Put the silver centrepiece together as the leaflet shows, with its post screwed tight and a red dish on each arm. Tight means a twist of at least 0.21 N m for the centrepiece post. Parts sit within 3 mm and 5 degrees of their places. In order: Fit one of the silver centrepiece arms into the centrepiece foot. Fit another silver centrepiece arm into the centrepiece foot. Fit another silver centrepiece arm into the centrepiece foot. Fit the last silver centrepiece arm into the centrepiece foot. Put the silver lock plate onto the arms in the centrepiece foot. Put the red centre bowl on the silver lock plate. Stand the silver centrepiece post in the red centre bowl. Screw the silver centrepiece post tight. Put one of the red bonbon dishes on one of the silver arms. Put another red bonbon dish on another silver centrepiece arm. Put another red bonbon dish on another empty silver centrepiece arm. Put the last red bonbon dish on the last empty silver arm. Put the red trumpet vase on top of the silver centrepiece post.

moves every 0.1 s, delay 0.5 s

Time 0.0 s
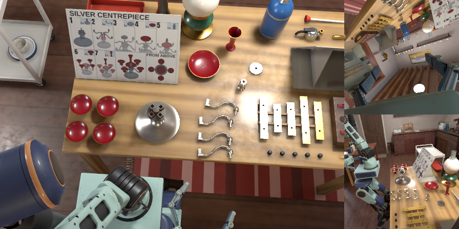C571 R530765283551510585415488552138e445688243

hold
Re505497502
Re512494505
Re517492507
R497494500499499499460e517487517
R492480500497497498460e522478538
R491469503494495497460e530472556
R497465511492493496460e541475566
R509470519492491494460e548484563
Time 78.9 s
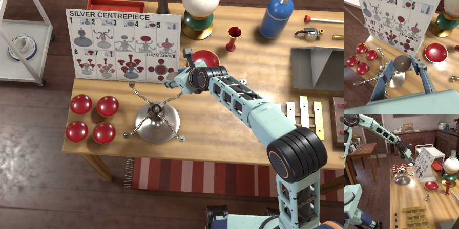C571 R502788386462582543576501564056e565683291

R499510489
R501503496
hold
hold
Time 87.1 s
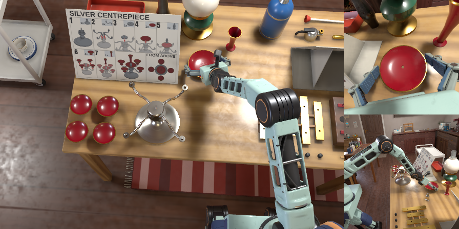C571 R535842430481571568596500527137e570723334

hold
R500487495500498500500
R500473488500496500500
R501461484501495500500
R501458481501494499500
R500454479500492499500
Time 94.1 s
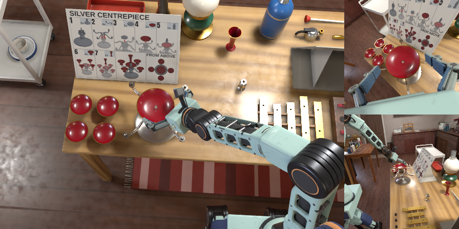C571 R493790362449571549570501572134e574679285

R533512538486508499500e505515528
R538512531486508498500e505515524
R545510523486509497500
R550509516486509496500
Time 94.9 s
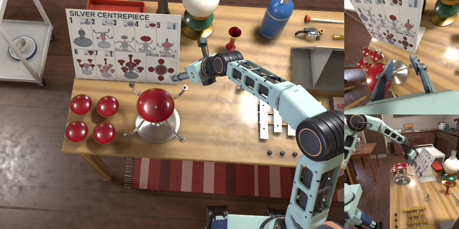C571 R513789392457585530581522554056e583687304

R551515505490510489500
R548519506491509489500
R543524508492508489500
R537528510494508489500
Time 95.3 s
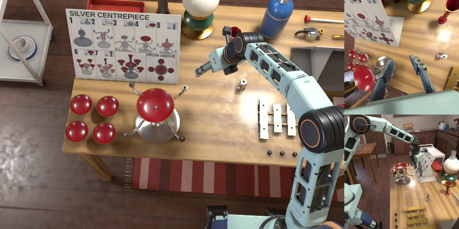C571 R535791396469593518590523537056e586691309

R531529510495507490500
R525526509497505492500
R520523508499504495500
R518520507499502497500
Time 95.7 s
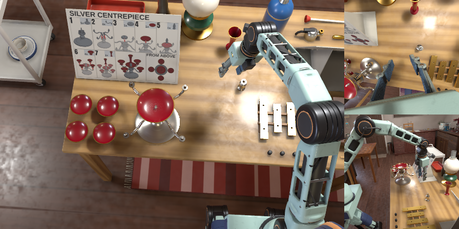C571 R556799399485599506597514522056e586695314

R510511505
R504504501500500499500
R500499500
hold
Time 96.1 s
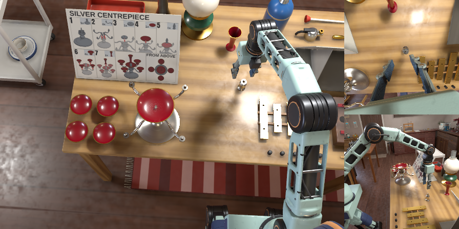C571 R569810403498600501599502512056e584704323

R500502501
R499512501
R498523501
R498531501501500500500
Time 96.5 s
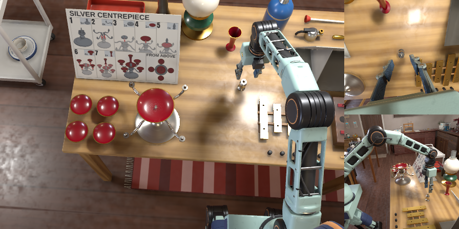C571 R572815405500600500599500511056e585708326

R499532501
R500529500
R500524500
R500521500
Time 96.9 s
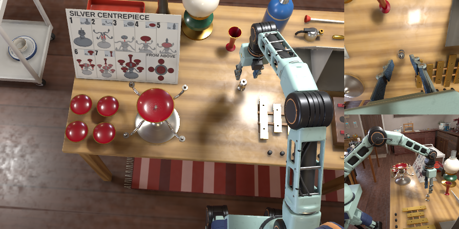C571 R572818405500600500599500511056e584709327

R499517500
R500509500
R500502500
hold
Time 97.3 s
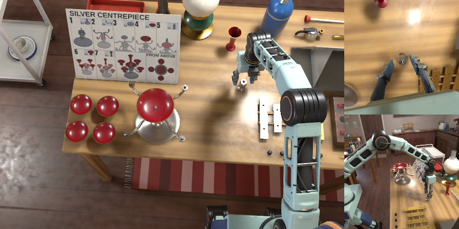C571 R572831405500600500599500511056e584714331

R500500500500500500460
R500500500500500500460
R500500500500500500460
R500500500500500500466
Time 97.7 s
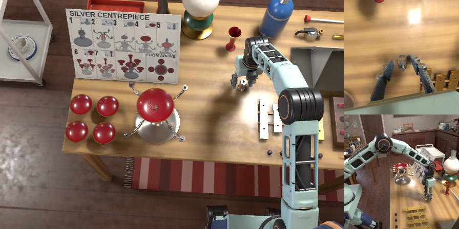C571 R572837405500600501599500511056e583718333

hold
hold
hold
hold
R488492497500497499500
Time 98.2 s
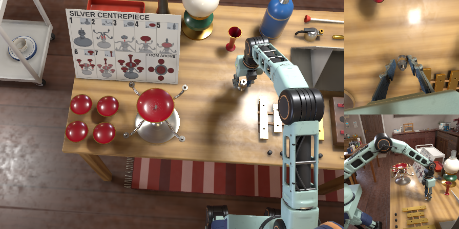C571 R572837405500600501599500511035e583718333

R476484494500494499500
R467477492501490499500
R465474490500488499500
R463470488500486498500
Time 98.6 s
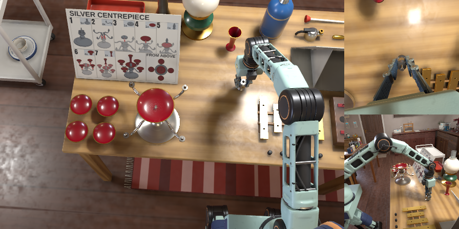C571 R572837405500600501599500511027e583718333

R463468486500484498500
R465466485499483498500
R468466485499483499500
R470467484499482499500
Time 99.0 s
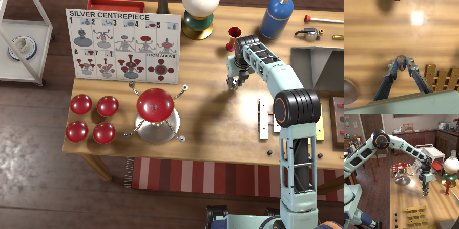C571 R561830402501600502598499522027e579714330

R472467484499482499500
R471467484499482499500
R472468485499483499500
R471468484499483500500
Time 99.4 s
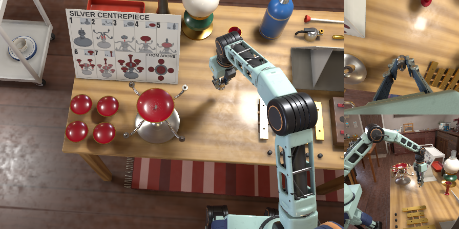C571 R546815396503600502590496544027e573706323

R471469483499483500500
R469469482498482500500
R467470481498482500500
R466473479499483501500
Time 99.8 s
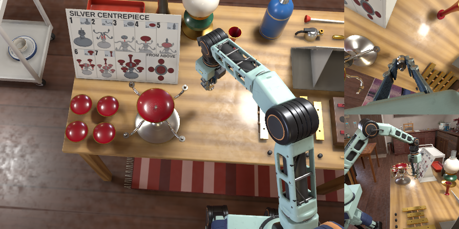C571 R533801389504600503574495567027e570699316

R463477477499484502500
R461484476498485501500
R461493477499486501500
R464504480499488501500
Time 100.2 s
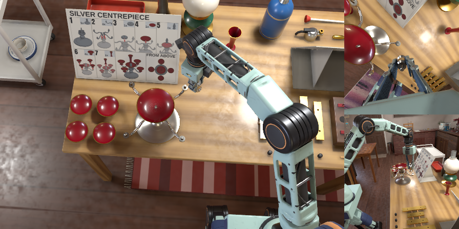C571 R520788381504600502554496584027e567695311

R470513483499490501500
R477517488499492502500
R482516491500494502500
R491509495
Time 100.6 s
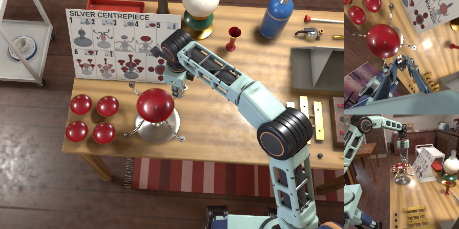C571 R504779370502600501532498595027e563693307

hold
R500500500
hold
R500500500500496500500
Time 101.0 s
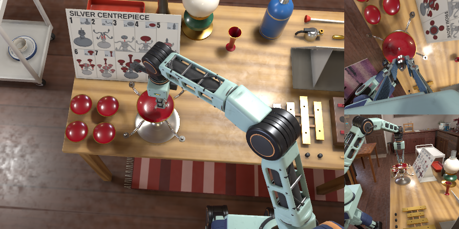C571 R492785363500600501518499598027e558695308

R500499500500477499500
R500499500499457499500
R501500501499448499500
R501500501499445500500
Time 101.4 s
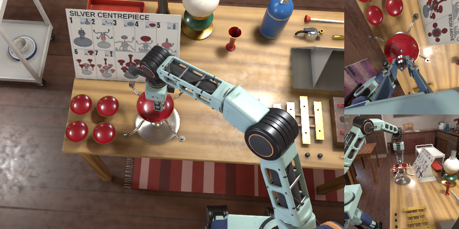C571 R491786363500600501517499599027e557696308

R500500500499445500500e511505512
R500500500500446499500
R500500500500446499500
R500500500499446500500
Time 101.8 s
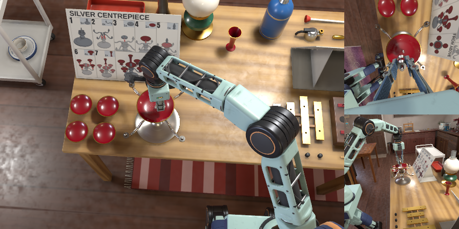C571 R491786363500600501474500597027e558697309

R500499501499445500500
R501500501499445499500
R500500500499445499500
R500500500499447500500
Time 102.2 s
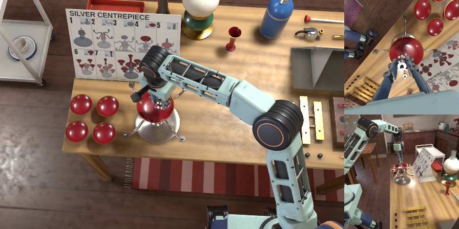C571 R491786363500600501411500546027e562699314

R501500500500460500500
R500500500500474500500
R499500500500486500500
hold
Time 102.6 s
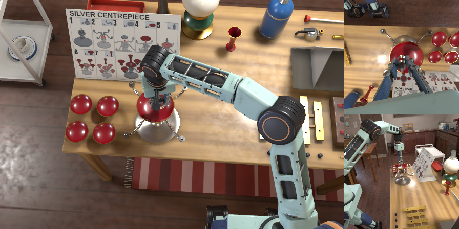C571 R491786363500600500406500466027e565702318

hold
R500499499
R499500500
R493503502
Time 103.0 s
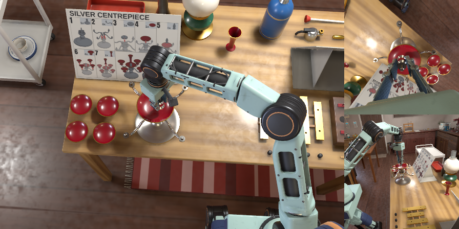C571 R491786363500600501436500423027e568704321

R488507504
R490510503
R496510501
R500506500
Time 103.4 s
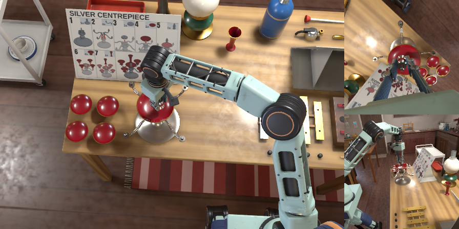C571 R491786363500600501437500422027e568704321

R500504500
R500503500
R500503500
R500503500e501505504
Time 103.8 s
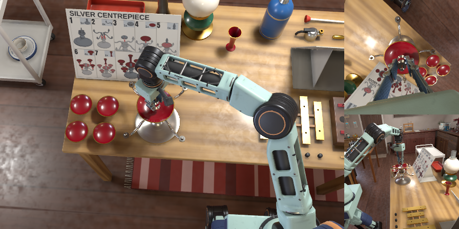C571 R487790364500600500437500422027e564707323

R500505500e501505503
hold
hold
hold
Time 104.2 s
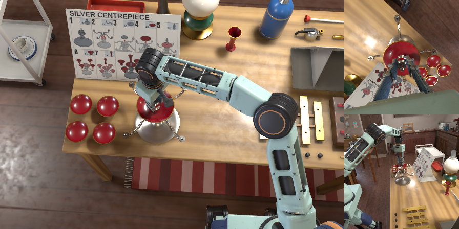C571 R487791364499600501437500422027e564708323

R500502501498500500500
R501499502497500500500
R501499502497500501500
hold
R500500500500500500500
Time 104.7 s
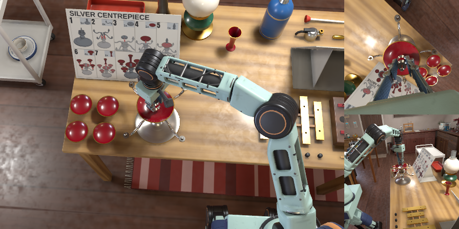C571 R487791364499600501437500422027e565709324

R499502499
R499504499
R500504500
hold
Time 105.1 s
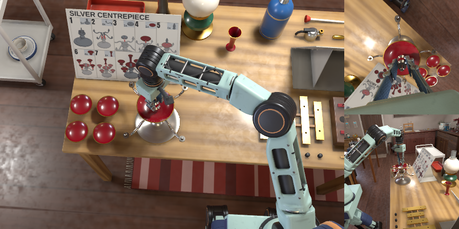C571 R487791364499600498437498422027e565710325

hold
R500500500
hold
hold
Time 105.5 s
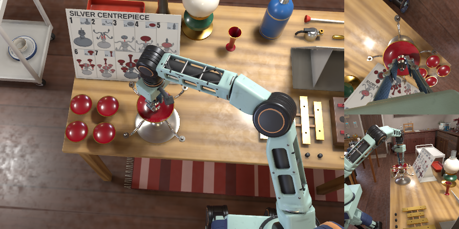C571 R487792364499600498437498422027e565710325

R500501500
R500502500
R500503500
R500502500
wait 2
R499502499500522500500
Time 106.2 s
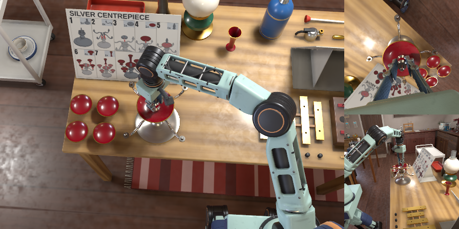C571 R487793364499600498437498422027e565711325

R499502499500544499500
R499502500500552499500
R500502500500553499500
R500501500500554498500
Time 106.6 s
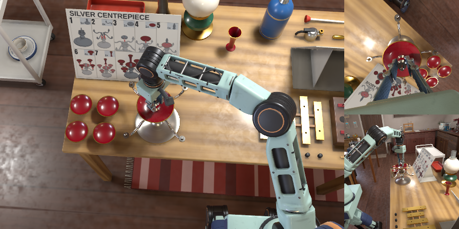C571 R487794364499600498437498422027e565711325

R500501500500553498500
R501501500500554498500
R501501499500552498500
R501501499500553497500
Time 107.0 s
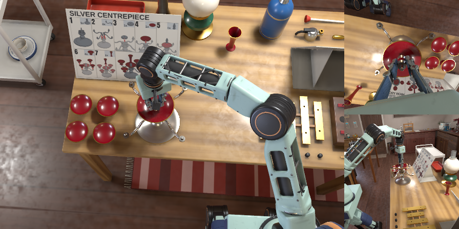C571 R487794364498600497404498472027e563709323

R502501499500553497500
R502501499499553498500
R502501498499553498500
R502501498499554498500
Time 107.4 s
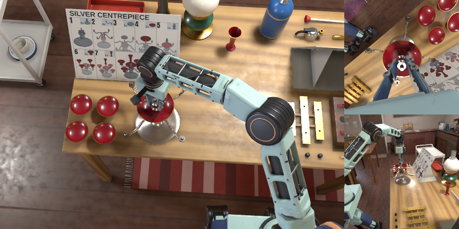C571 R487794364498600498413499550027e560705319

R502501497499554498500
R503501497498553498500
R502501496498553498500
R502501496498553498500
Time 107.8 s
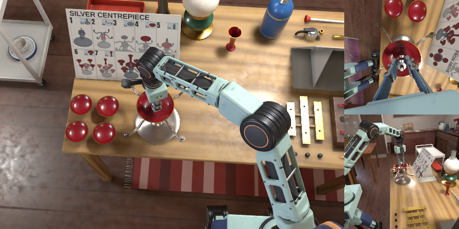C571 R486794365498600499474501596027e556702314

R502501495498553498500
R502501495499552498500
R501501494499552498500
R501500494499553498500
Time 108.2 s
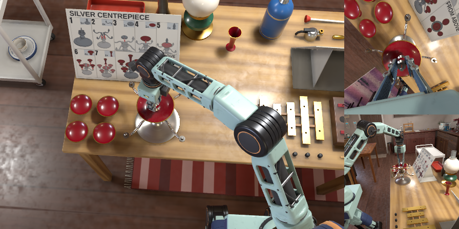C571 R486794365498600499551502586027e552701311

R500500494499553498500
R500500494498553498500
R499500494498552498500
R499500494499553498500
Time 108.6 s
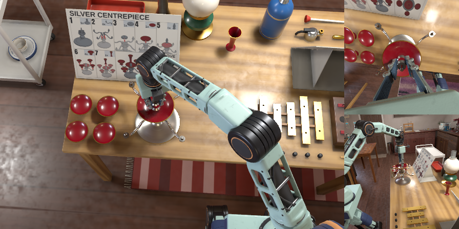C571 R487794366498600499597502524027e549700307

R498500494499552498500
R498500494499551499500
R498500494499551499500
R497500494498553499500
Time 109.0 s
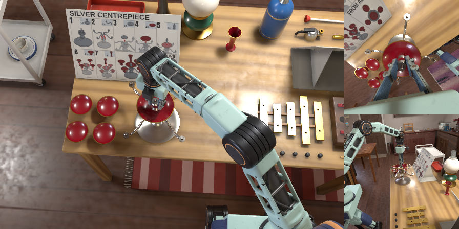C571 R487794366498600499585501447027e545700304

R497500495499554499500
R497500495499553499500
R497500495499550499500
R497500496499538499500
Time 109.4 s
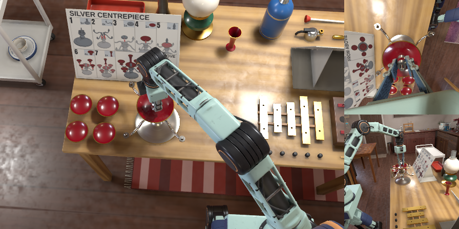C571 R488794365499600499523500403027e541700300

R497500496499526500500
R498500496499513500500e493502495
hold
hold
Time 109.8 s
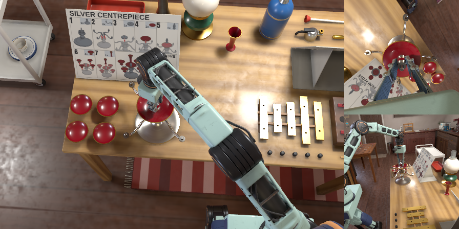C571 R488794365499600499446499416027e537701297

hold
R498500496499500500515
R498500496499500500510
hold
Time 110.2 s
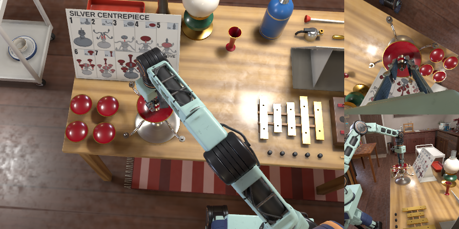C571 R488794365499600498421498438027e534702295

R499501500500499500500
R500501500500487500500
R500500500500466501500
R500499500500452501500
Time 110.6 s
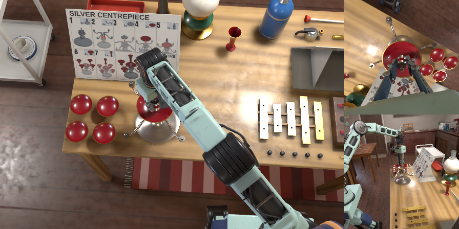C571 R487794365499600498421498439032e534702295

R499499501500446501500
R499500500499446501500
R500500500499446501500
R500500500499447502500
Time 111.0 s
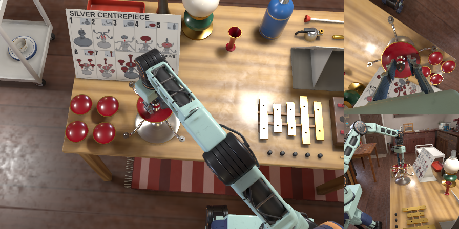C571 R487795364499600498430498428037e534702295

R500500500499447502500
R501500500500447501500
R500500500500447501500
R500500500499447501500
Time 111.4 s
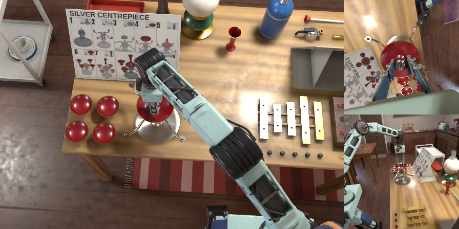C571 R487794364500600498503498400037e538701298

R501500501499446501500
R501500501500446501500
R500500500500447501500
R500500500500447501500
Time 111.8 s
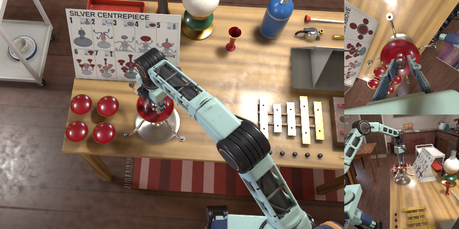C571 R487794364499600498574499433037e542700301

R500500501499446501500
R500500501499447501500
R500500500500447501500
R500500500500447501500
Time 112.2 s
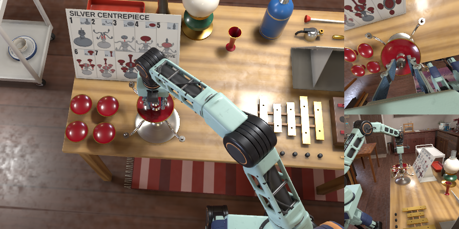C571 R487794364499600498600501506037e546700305

R500499500500447501500
R500500500499447501500
R500500500499447501500
R500500501500446501500
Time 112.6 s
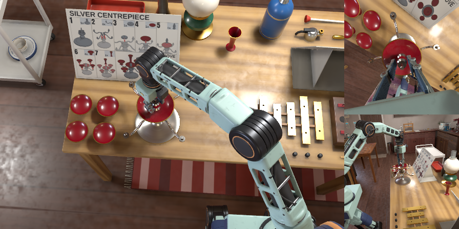C571 R487794364499600498564502577037e549701308

R501500500500446501500
R501500500500447501500
R500500500500446501500
R500500500500446501500
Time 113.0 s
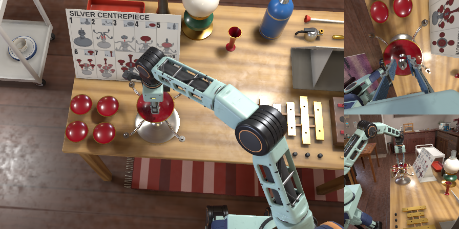C571 R487794364499600497490502599037e553701312

R500500500500446501500
R500500501500447501500
R500501501500447500500
R500501500500447500500
